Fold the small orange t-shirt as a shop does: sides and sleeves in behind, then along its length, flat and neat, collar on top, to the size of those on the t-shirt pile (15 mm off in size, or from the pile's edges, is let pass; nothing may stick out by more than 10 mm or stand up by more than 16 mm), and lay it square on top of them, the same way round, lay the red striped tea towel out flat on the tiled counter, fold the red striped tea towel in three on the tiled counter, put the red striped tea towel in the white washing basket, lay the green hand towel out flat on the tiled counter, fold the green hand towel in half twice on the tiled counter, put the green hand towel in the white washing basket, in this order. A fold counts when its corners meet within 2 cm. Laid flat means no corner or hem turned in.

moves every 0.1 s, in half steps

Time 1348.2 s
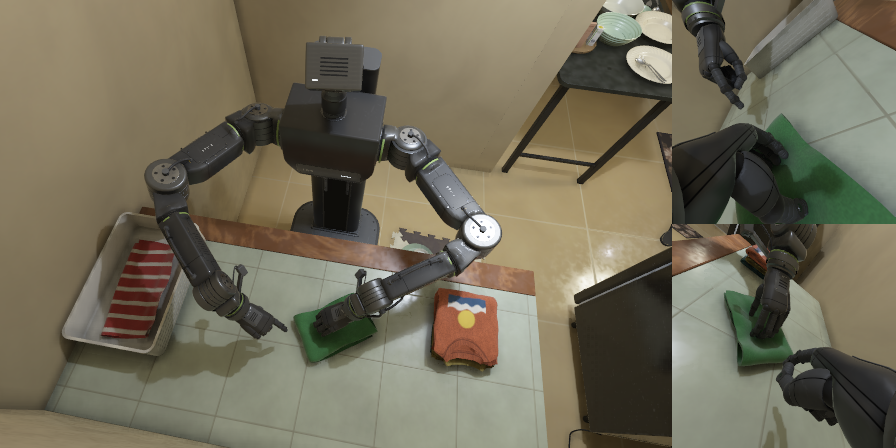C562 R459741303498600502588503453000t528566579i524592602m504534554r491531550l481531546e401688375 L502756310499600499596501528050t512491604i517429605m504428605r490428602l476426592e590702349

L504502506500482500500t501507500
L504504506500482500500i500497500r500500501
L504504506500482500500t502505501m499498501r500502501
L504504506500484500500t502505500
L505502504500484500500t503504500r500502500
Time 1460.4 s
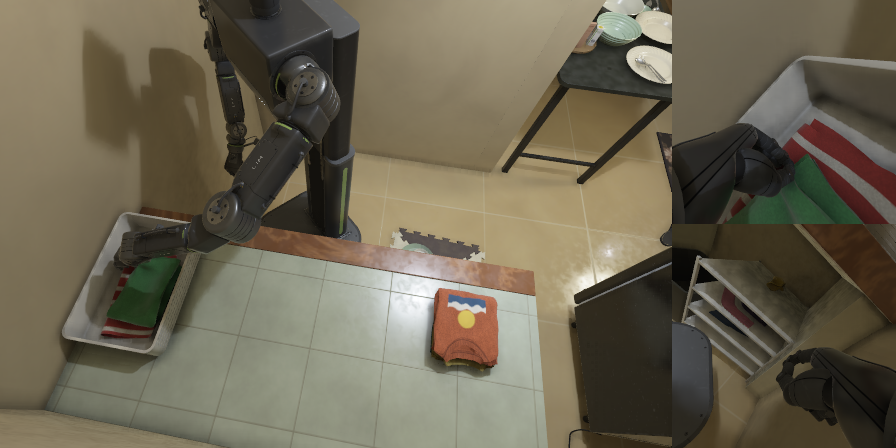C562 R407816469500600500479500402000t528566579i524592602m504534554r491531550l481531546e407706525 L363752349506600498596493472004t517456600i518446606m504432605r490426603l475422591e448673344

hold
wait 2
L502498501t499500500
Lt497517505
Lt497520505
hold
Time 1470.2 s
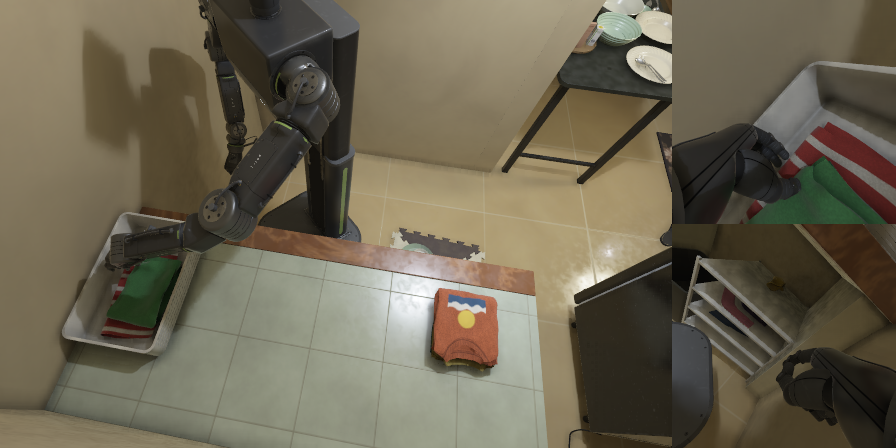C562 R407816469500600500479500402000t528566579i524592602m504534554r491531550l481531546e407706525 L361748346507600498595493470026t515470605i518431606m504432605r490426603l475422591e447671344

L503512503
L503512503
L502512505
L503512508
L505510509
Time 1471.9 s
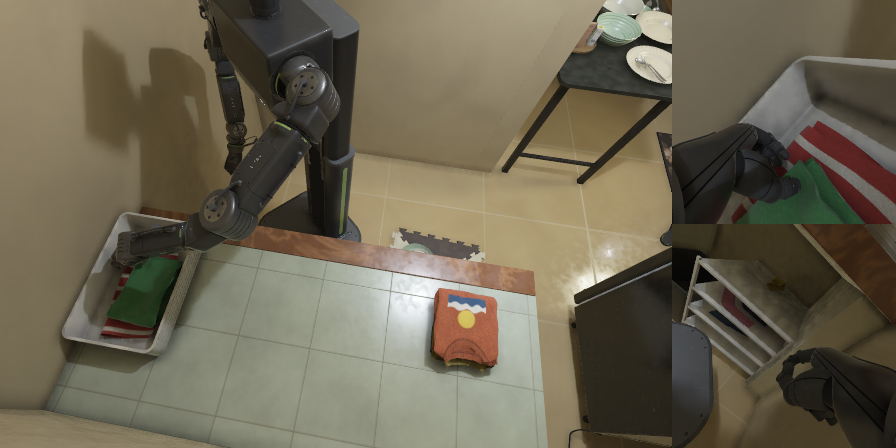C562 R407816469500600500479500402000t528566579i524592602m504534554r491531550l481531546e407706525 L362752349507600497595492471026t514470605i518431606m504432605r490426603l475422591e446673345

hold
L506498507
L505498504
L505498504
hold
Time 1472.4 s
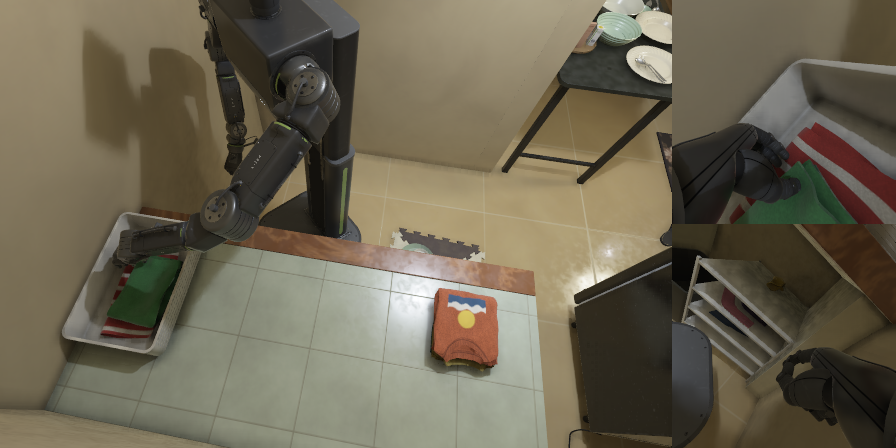C562 R407816469500600500479500402000t528566579i524592602m504534554r491531550l481531546e407706525 L362752350507600497595492471026t514470605i518431606m504432605r490426603l475422591e447673344

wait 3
L504498502
L505498504501500503500
hold
L507500505
hold
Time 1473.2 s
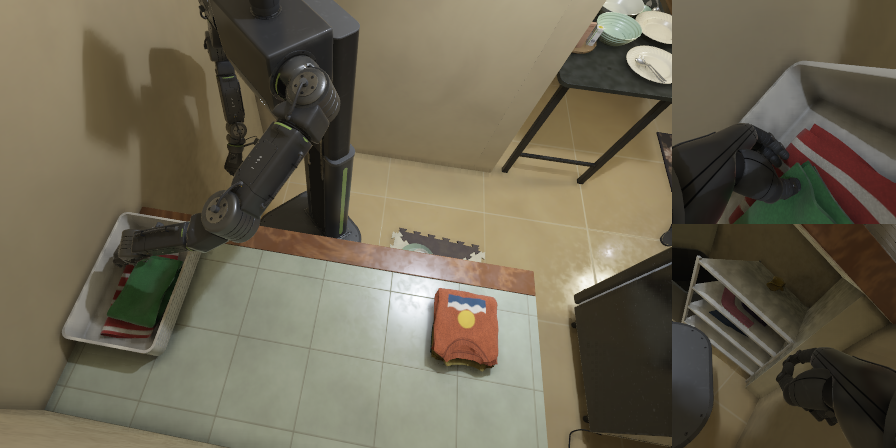C562 R407816469500600500479500402000t528566579i524592602m504534554r491531550l481531546e407706525 L363752351506600498595494470026t514470605i518431606m504432605r490426603l475422591e448673344

L505498504
hold
L503498503
hold
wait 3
L502494501
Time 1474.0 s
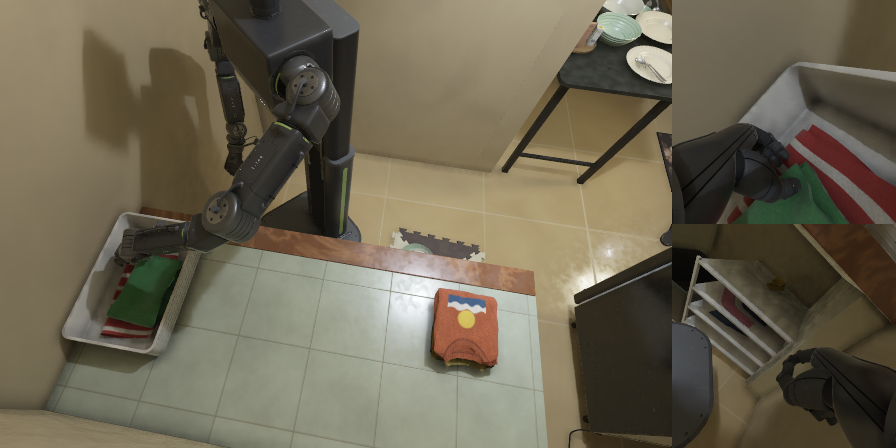C562 R407816469500600500479500402000t528566579i524592602m504534554r491531550l481531546e407706525 L363752351506600498595494470026t514470605i518431606m504432605r490426603l475422591e448672344

L502490501
L503484499
L504482500
L505482498
L508482497
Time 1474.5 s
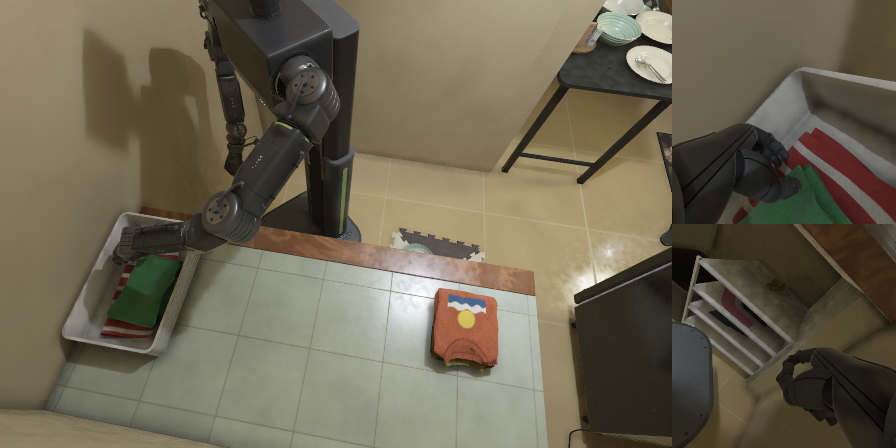C562 R407816469500600500479500402000t528566579i524592602m504534554r491531550l481531546e407706525 L363749351506600498595494470026t515470605i518431606m504432605r490426603l475422591e449671342

L507480494
L507480494e502484490
L505480493
L506482492
L507484490
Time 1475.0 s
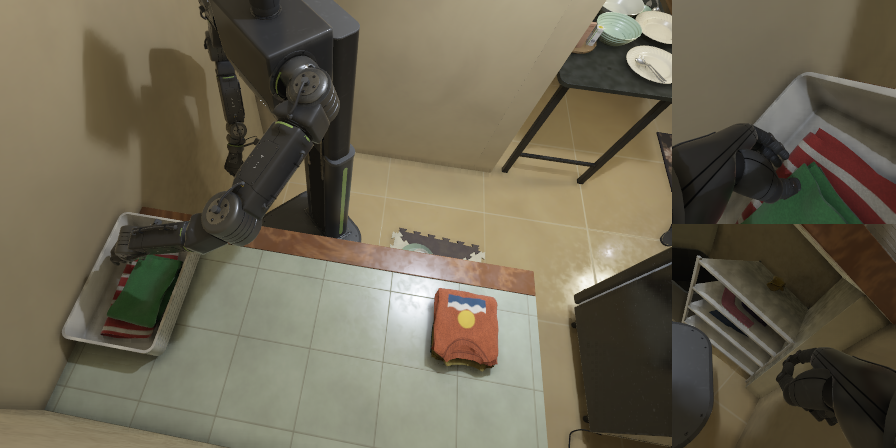C562 R407816469500600500479500402000t528566579i524592602m504534554r491531550l481531546e407706525 L364746350506600498595494470026t515470605i518431606m504432605r490426603l475422591e450668340

L507484488
L505486489
L504488491
L505492493
hold
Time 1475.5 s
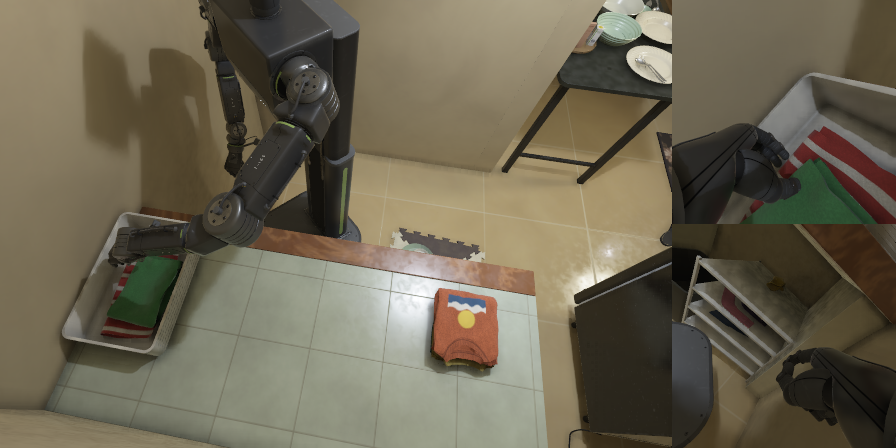C562 R407816469500600500479500402000t528566579i524592602m504534554r491531550l481531546e407706525 L365743347506600498595494470026t515470605i518431606m504432605r490426603l475422591e451667339

hold
L502498501
hold
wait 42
L506484501501498498500t498511500i500508500m500506500r500512500l501512501
L509470499501496498500t498519500i500502500m500501500r500507500l502508501
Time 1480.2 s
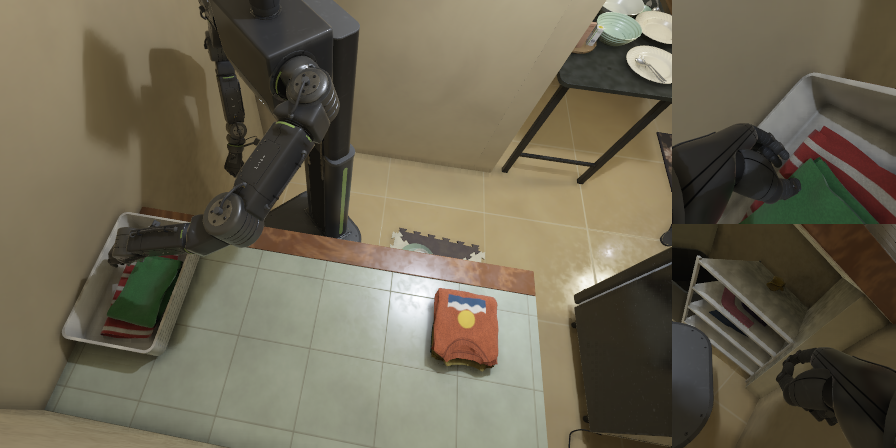C562 R407816469500600500479500402000t528566579i524592602m504534554r491531550l481531546e407706525 L365742347506600498595493471026t514472605i518432606m504434605r490428603l475425592e451666338

L513456499500494500500t498522500i500495500m500494500r500498499l502500500
L516452498500492500500t499521499i500487500m500486500r500488499l501489498
L520452498500490500500t500519499i500484500m500483500r500484500l500487496
L521452496501490498500t500518498i500486499m500483500r500484500l500489495e519460480
L526454496501488498500i500490499r500491500l500492496
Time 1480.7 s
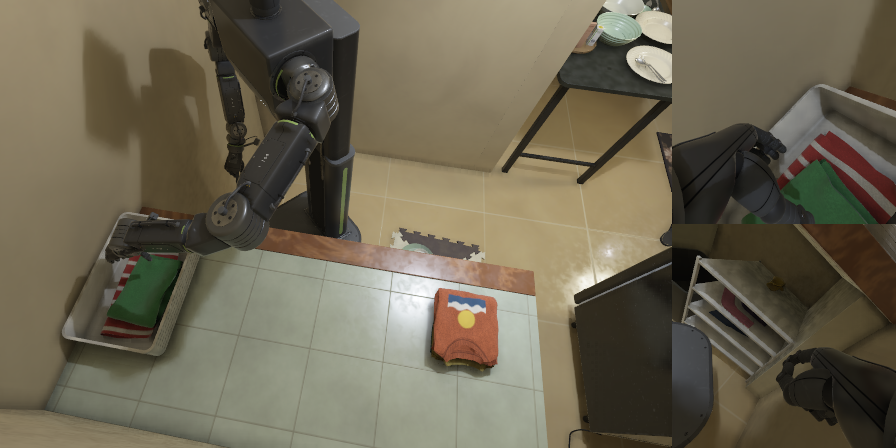C562 R407816469500600500479500402000t528566579i524592602m504534554r491531550l481531546e407706525 L368733347507600498597493476075t512504604i518417606m504416606r490416603l477416588e455659334

L530456496501488498500i500494499r500494500
L537458494500488500500
L543458492500486500500
L551460492500486500500
L558462488500484500500
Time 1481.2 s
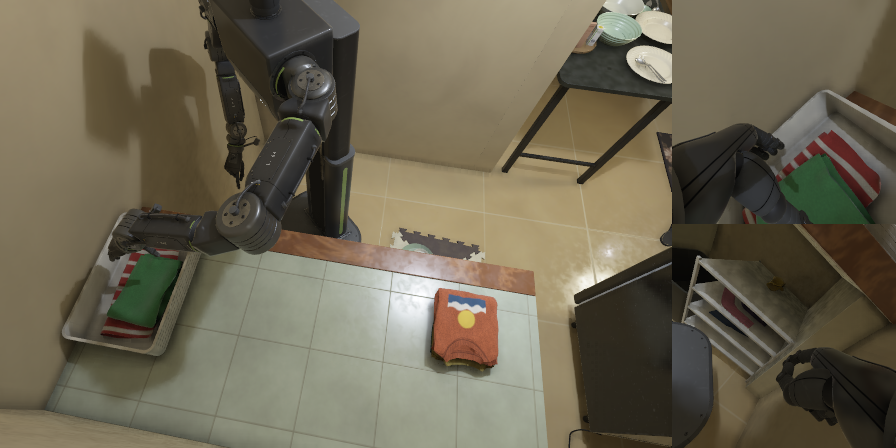C562 R407816469500600500479500402000t528566579i524592602m504534554r491531550l481531546e407706525 L375724345507600499599493486080t512510603i518412605m504411606r489410602l477412586e464652329

L565466486500484500500
L567472485503484499500
L567480485503484499500
L567486485501484498500
L569490486500482500500
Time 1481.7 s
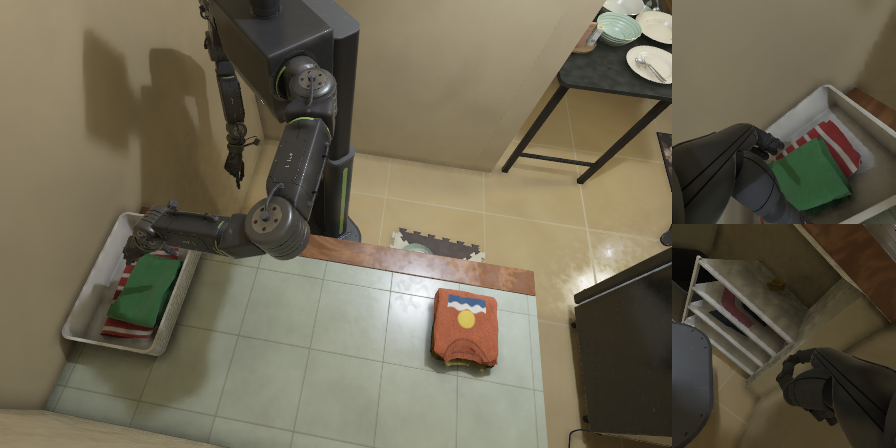C562 R407816469500600500479500402000t528566579i524592602m504534554r491531550l481531546e407706525 L389719342507600500600493498080t512510603i518412605m504411606r489410602l477412586e478648325

L570492484500482500500e567488492
L572494485500482500500
L572496483500482500500
L572496483500482500500
L571498482500482500500
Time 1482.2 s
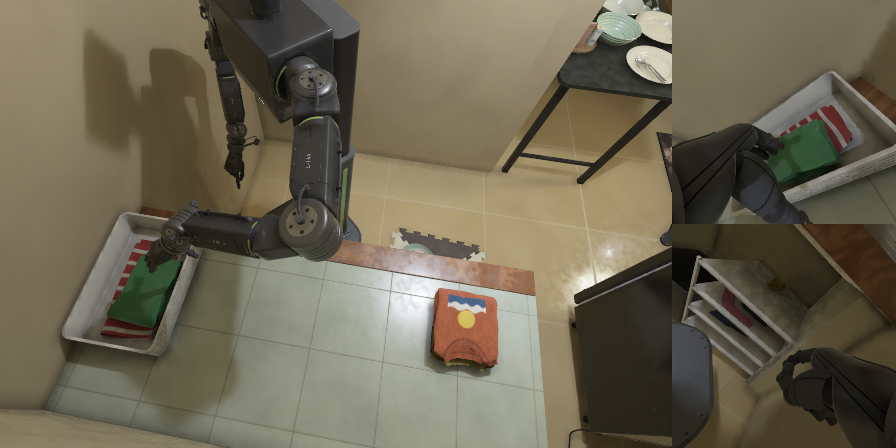C562 R407816469500600500479500402000t528566579i524592602m504534554r491531550l481531546e407706525 L404718338506600501599494512080t512510603i518412605m504411606r489410602l477412586e493647324

L571498482500482500500
L570498484500484500500
L567498485500484500500
L565500484500484500500
L565502486500484500500
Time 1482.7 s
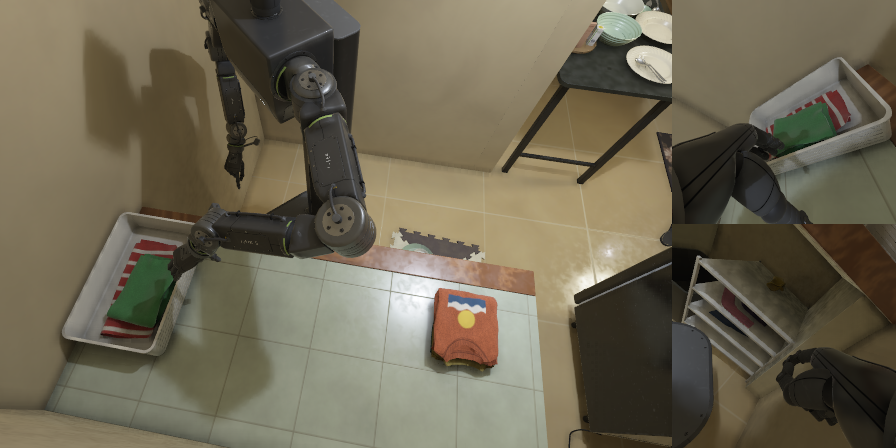C562 R407816469500600500479500402000t528566579i524592602m504534554r491531550l481531546e407706525 L418718334505600501597495524080t512510603i518412605m504411606r489410602l477412586e508647326

L563504486500486500500
L560506487499486502500
L558506488499486502500
L558508488500486500500
L555508489500488500500
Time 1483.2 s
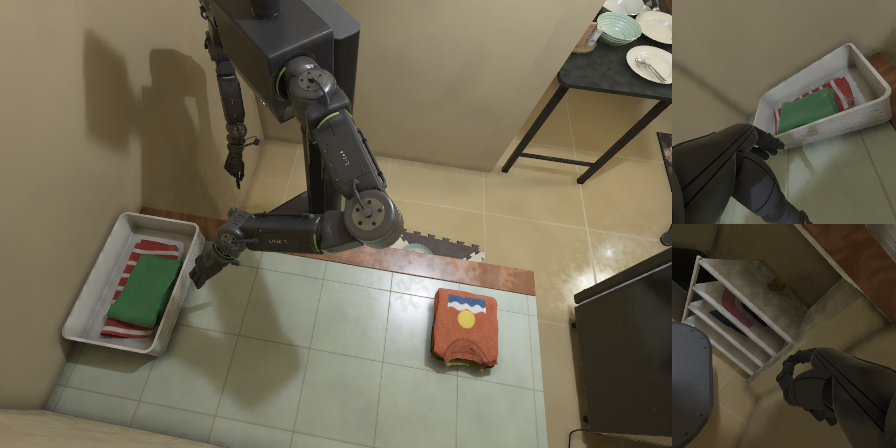C562 R407816469500600500479500402000t528566579i524592602m504534554r491531550l481531546e407706525 L431719331504600502594496534080t512510603i518412605m504411606r489410602l477412586e521647330

L550508489500488500500
L548508490500488500500
L545508491500490500500
L541508491500490500500
hold
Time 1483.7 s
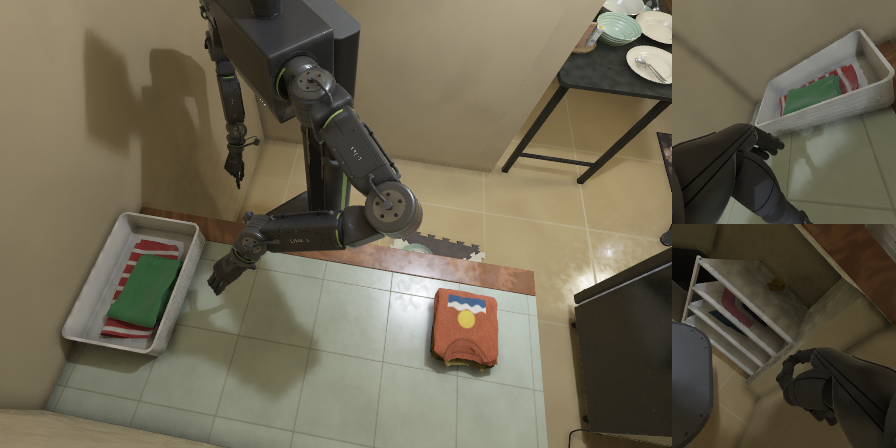C562 R407816469500600500479500402000t528566579i524592602m504534554r491531550l481531546e407706525 L441721328503600502591496542080t512510603i518412605m504411606r489410602l477412586e530647335

L513502499
hold
hold
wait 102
Rt499499501
Rt499488512i498499501m500499508r500499503l501500501
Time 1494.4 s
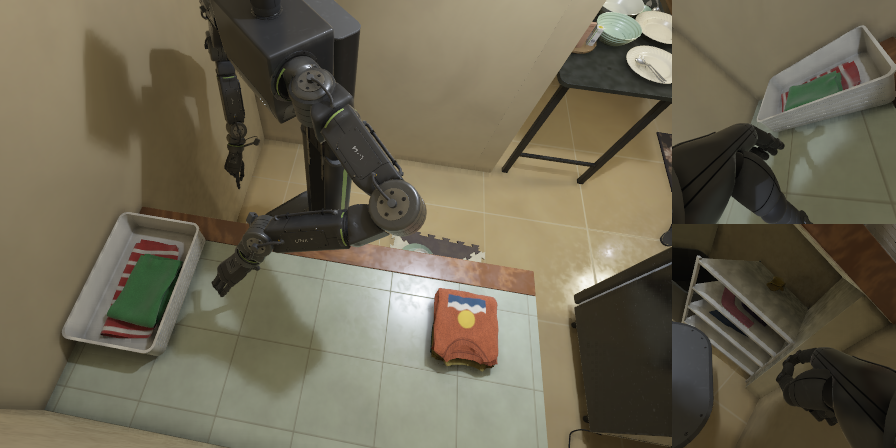C562 R407816469500600500479500402000t527565580i524592602m504534554r491531550l481531546e407706525 L442721328504600502590496543080t512510603i518412605m504411606r489410602l477412586e531647335

Rt495467524i496498502m500506530r500498518l501497510
Rt491442524i495497502m499530546r498520547l500503532
Rt488439512i496497501m498549539r498549548l497531543
Rt489456501m498544520r498559529l491557528
Rt493477496m501525504l495549508
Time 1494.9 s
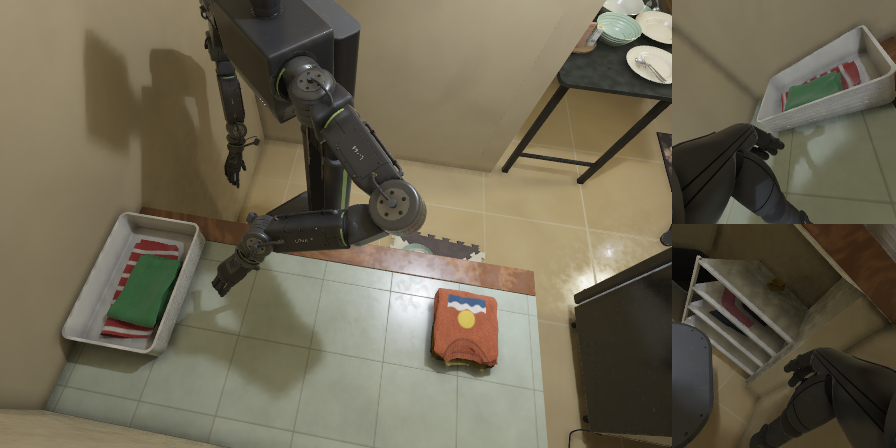C562 R407816469500600500479500402077t514495605i518589604m503580606r489580604l475571592e407706525 L442721328504600502590496543080t512510603i518412605m504411606r489410602l477412586e531647335

Rm501514499r500517498l500524496
Rm501508499l501509496
Rr500502499l501506497
hold
hold
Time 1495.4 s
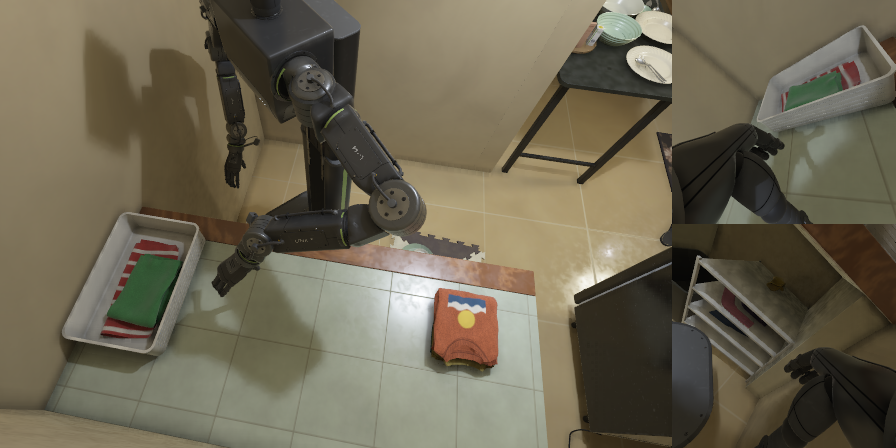C562 R407816469500600500479500402081t512490603i518589604m504590605r489590602l476588586e407706525 L442721328504600502590496543080t512510603i518412605m504411606r489410602l477412586e531647335

hold
hold
hold
hold
hold
